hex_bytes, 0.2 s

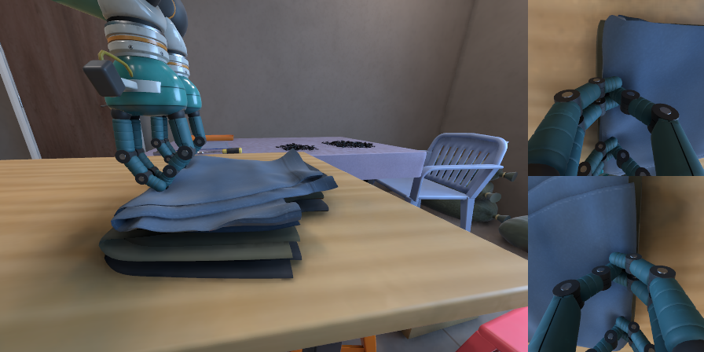R -144 83 254, 1 100 0, -99 1 -13, 0, tips 0 -2 143, 12 1 145, -12 2 145. L -159 80 358, 0 100 0, 99 0 13, 0, tips 0 1 143, 12 -2 145, -12 -1 145. Base. Head 9 17. Camera 143, 0 30 96, 100 0 0

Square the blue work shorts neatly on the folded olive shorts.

7FA7FD831800800800FFF8008397DA8007D57E28007CF7E87FA7FE83380B8087FFFFF8007B27D18008417DB8008447DB800800800800800
